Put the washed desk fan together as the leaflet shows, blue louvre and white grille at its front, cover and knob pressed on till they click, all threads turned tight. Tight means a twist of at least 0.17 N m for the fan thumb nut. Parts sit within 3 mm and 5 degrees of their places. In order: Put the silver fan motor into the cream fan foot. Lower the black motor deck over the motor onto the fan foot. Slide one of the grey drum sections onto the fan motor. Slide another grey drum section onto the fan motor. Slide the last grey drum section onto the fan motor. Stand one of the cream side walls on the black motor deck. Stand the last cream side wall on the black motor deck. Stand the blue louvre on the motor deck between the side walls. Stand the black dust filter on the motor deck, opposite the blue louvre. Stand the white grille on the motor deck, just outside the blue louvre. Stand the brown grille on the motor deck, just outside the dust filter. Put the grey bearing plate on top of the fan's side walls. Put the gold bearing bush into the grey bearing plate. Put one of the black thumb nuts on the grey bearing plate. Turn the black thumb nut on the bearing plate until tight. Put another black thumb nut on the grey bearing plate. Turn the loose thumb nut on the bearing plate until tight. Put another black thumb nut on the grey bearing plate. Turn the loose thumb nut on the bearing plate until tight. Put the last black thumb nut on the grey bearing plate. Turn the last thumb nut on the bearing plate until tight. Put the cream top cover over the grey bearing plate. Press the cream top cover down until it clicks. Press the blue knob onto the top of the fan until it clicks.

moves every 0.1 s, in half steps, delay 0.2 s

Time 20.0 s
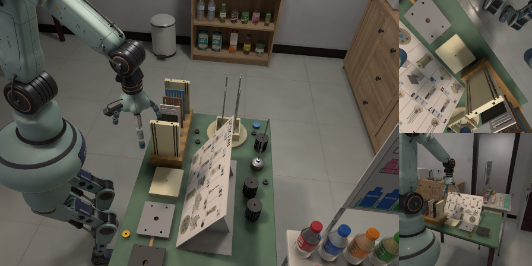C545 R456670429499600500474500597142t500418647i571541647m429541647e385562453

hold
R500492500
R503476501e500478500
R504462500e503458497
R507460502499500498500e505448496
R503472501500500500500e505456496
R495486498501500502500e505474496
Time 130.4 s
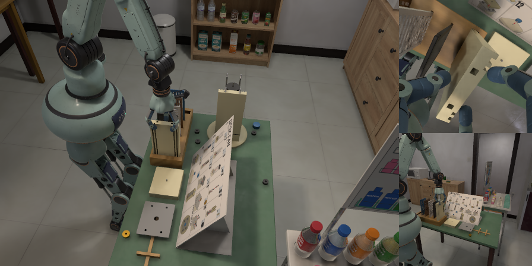C545 R471699462500600500488500401053t500472647i533519647m468519647e433561484

Rt500510500i492495500m509495500
Rt500515500i489494500m511493500
Ri490494500m510494500
hold
Rt500508498i493495499m506496498
Rt500511497i490493498m509493497
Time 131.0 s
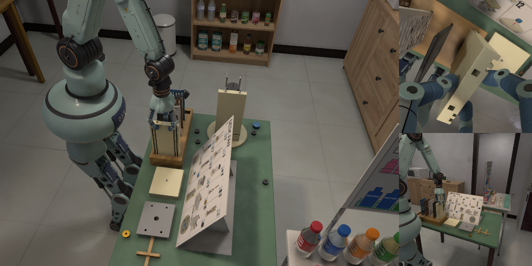C545 R471698462500600500488500401034t500482648i525515647m476515648e433561484

Rt500514495i488490497m510491496
Rt500516493i488488495m511488495
Rt500518491i489486493m511486494
Rt500520489i490484493m511484493
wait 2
R500490500t500503499i501497499m500497500
R500476500t500505497i502496498m500496499
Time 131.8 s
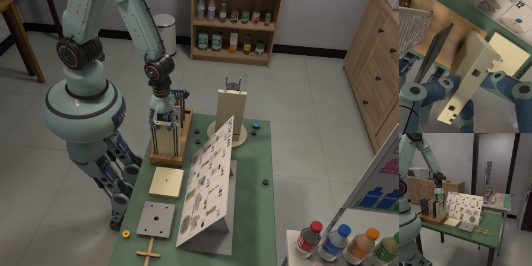C545 R471699462500600500488500401028t500484648i521514647m479514647e433561484

R500452500t500508496i502494497m500494499
R500430500t500512494i501492496m501492498
R503406500t500515493i500490497m502490497
R508388500t500517491i499488497m502489496
R523382501
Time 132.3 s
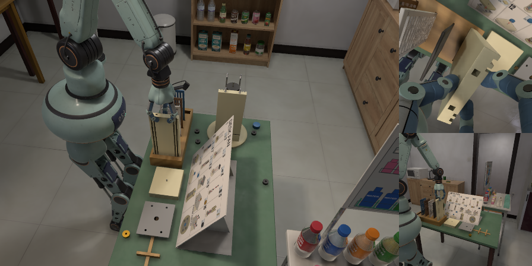C545 R471683462500600500488500401030t500483647i523514645m478514647e421555491

R537384501501500501500
R548388504t500504499i498498502m500497501
R555392506t500507499i497497503m501496502
R559392513t500510498i494495502m501494502
R560400523t500514496i495493501m502491501
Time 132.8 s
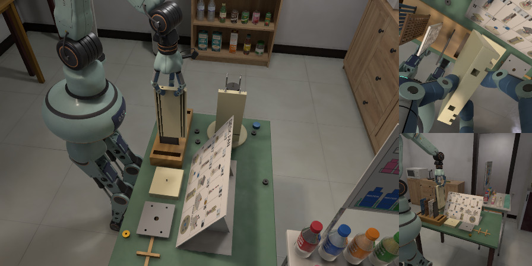C545 R480655462500600500488500401031t500483648i522514647m478515647e411552496

R567408541t500516493i495491498m503489498
R569420555t500518490i496489496m504488495
R572432570
R573440577
R573448580t500503498i501496497m501498498
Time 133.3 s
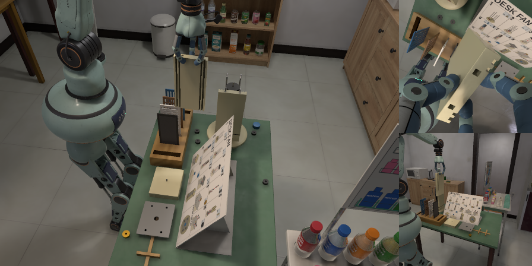C545 R498629473499600499488499401029t500484649i521515649m478514648e414553497

R574452581t500506496i504495497m502497497
R579458583t500508495i506494497m503496497
R583464584t500512493i504492496m504494496
R584474583t500515492i502491497m503491497
R584486580501498499500t500518492i499490499m502488499
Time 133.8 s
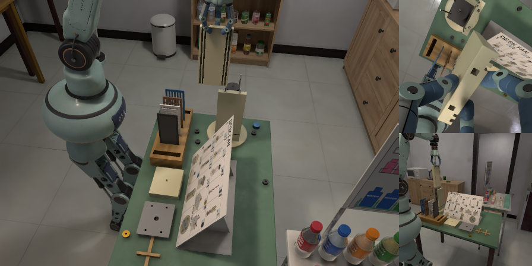C545 R521615498499600499488499401031t500483647i524513645m479515646e435560500

R571510565
R553528547
R528532523
R508526506
R499514499
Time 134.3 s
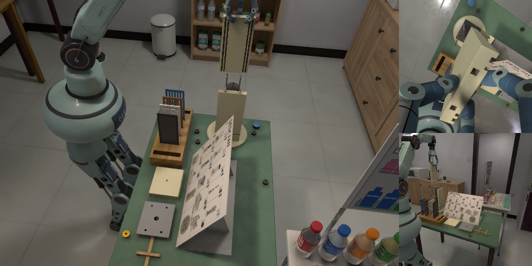C545 R538618513499600499489499401030t500484647i524513646m480515647e453571506

R499504499501500499500
hold
hold
R500498500
R501500504500502500500
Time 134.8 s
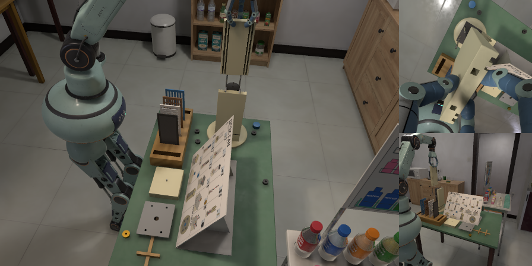C545 R538620513500600500489500401030t500484647i524513646m480515647e452570505

R503502509500504500500
R503504511500504500500
R501504510500504500500
R501504510500504500500
R501502510500504500500
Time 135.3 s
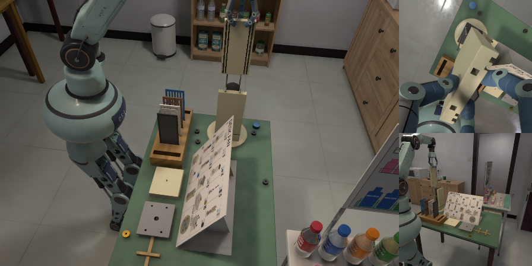C545 R538621515500600500487500401030t500484647i524513646m480515647e453571506

R503502511500504500500
R503504511500504500500
R503504509500504500500
R501506504
R500508500
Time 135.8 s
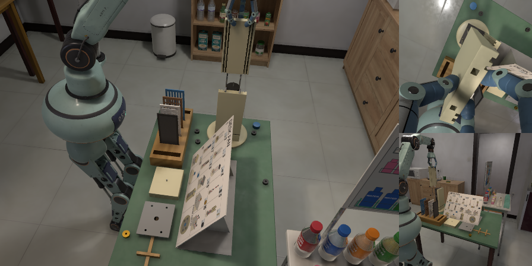C545 R539622518500600500483500402030t500484647i524513646m480515647e453572507

R500508500
R500508500
R499510501
R497508503
R494506506499500499500
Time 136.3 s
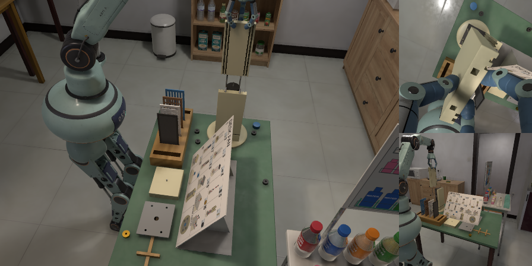C545 R539625518500600500482500402030t500484647i524513646m480515647e453571507

R494506508
R494506508499500499500
R497506506
R499508501
R500510500
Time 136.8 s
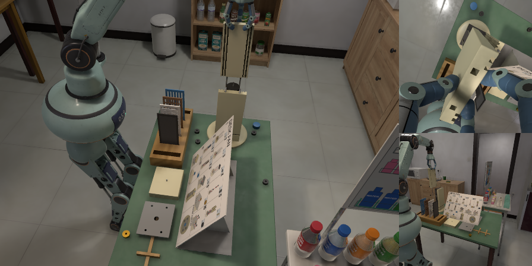C545 R538627520501600499482499402030t500484647i524513646m480515647e451570508

R500510500
R499510501
R499508501
hold
hold
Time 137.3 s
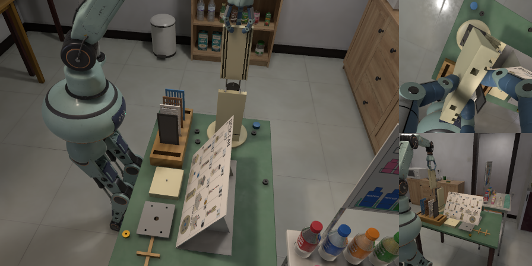C545 R538629520501600499482499402030t500484647i524513646m480515647e451570508

hold
R503506497
R504514493501500501500
R507526490503500503500
R509538489506500503500
R507558490
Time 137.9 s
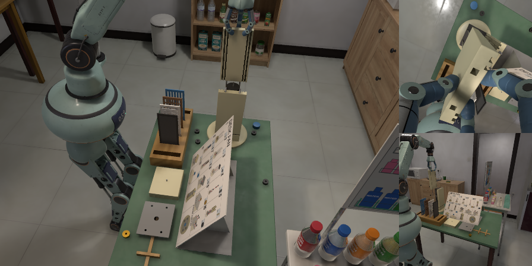C545 R539633519500600500482500402030t500484647i524513646m480515647e452571507

R504576496
R500590500
R499596501
R500598500
R501598501
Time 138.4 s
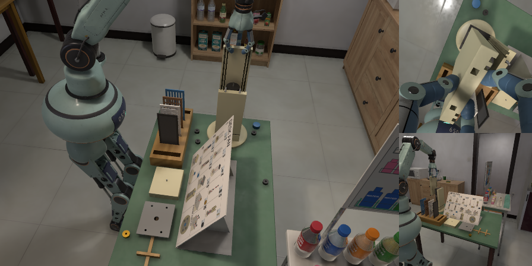C545 R539655518499600501482501402030t500484647i524513646m480515647e455573507

R500594500
R500586500
R500568500
R501550501
R500532500
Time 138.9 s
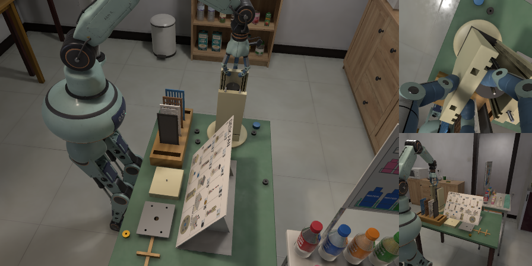C545 R539678518499600501482501402030t500484647i524513646m480515647e461578507

R500520500
R500510500t500505498i496499500m498494499
Rt500507498i493499501m497492499
Rt500510497i491498500m496489498
Rt500513496i491495499m497486497
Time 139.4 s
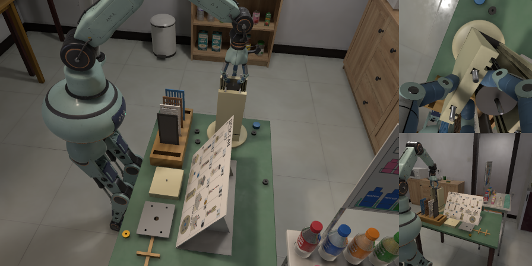C545 R539684517499600501482501402031t500483648i522515647m478516647e463581508

Rt500500498i506503500m490497499
Rt500491496i511505499m486500499
Ri510502498m485500499
Rt500491496i512504499m485504500
R501500501t500488501i506503501m489507501
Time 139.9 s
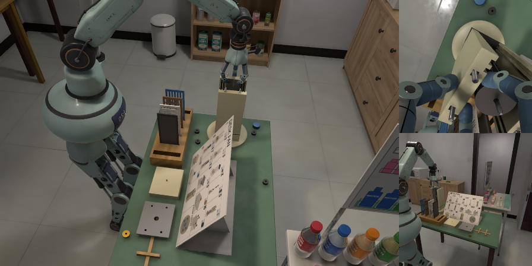C545 R539684517499600502482501402041t500480646i525517647m470516646e463581508

Rt500492503i503503501m496510502
Rt500496503i500501500m505504501
Rt500502502i499499500m509498500
Rt500503500m507494499
Rt500503500i500499500m504495499
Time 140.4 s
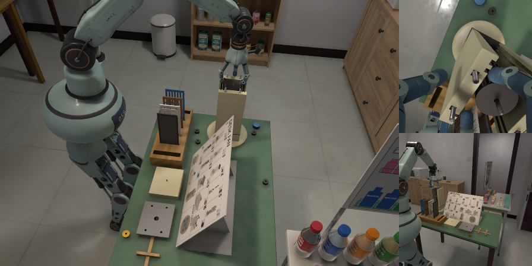C545 R539684518499600502482501402061t500468647i532521647m462525648e463581508

hold
Ri501499499
hold
R500496500
R500474500
R497452500500494500500
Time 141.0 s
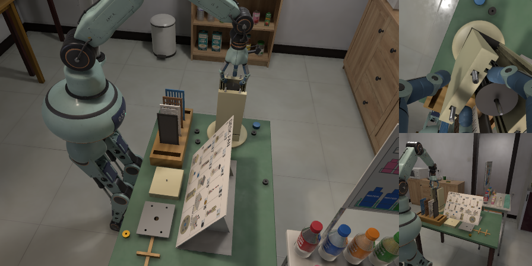C545 R539684518499600502482501402054t500471647i532519647m467519647e463581508

R493448498500466500500
R489456500500436500500
R489468500500424500500
R489480500499422501500
R489484500500420500500
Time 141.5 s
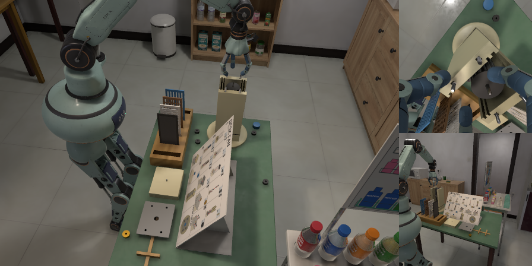C545 R538673518499600501515502401054t500471647i533519646m467519647e459577507

R486486500500420500500
R482486498500420500500
R476486498500420500500
R468484498500422500500
R458482499500422500500
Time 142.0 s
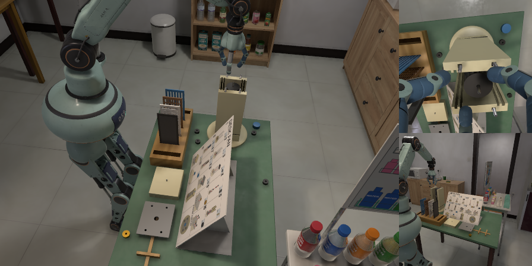C545 R534669517499600501579501439054t500471647i533519646m467519647e455573507

R439480497500420500500
R418478495500420500500
R407482495500422500500
R401490495499420501500
R410502495500422503500
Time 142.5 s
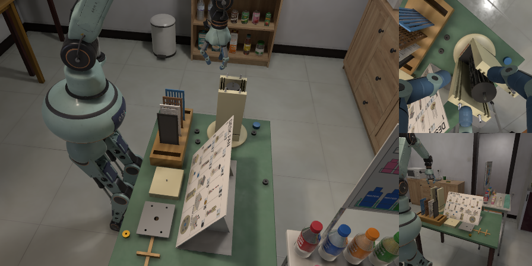C545 R517663516499600500600501509054t500471647i533519646m467519647e442564506

R419510497500422503500
R431518497499422501500
R436522497500420500500
R445524497501420501500
R452524499500420503500
